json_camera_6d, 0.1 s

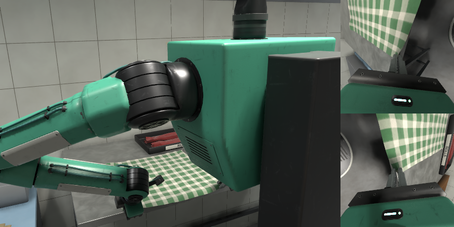R 194 266 1086, -25 59 77, -34 -79 50, 7. L -144 313 945, -24 58 78, 34 80 -49, 3. Base. Camera 567, -3 -96 -27
{"right": {"position": [0.194, 0.266, 1.086], "rotation": [-0.909, 0.135, -0.395, -0.338, -0.794, 0.505], "gripper": 0.007}, "left": {"position": [-0.144, 0.313, 0.945], "rotation": [0.908, -0.149, 0.392, 0.344, 0.798, -0.494], "gripper": 0.003}, "base": [0.000, 0.000, 0.000]}

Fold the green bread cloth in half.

{"right": {"position": [0.193, 0.266, 1.087], "rotation": [-0.909, 0.135, -0.394, -0.337, -0.795, 0.504], "gripper": 0.007}, "left": {"position": [-0.143, 0.312, 0.945], "rotation": [0.908, -0.149, 0.392, 0.344, 0.798, -0.494], "gripper": 0.003}, "base": [0.000, 0.000, 0.000]}
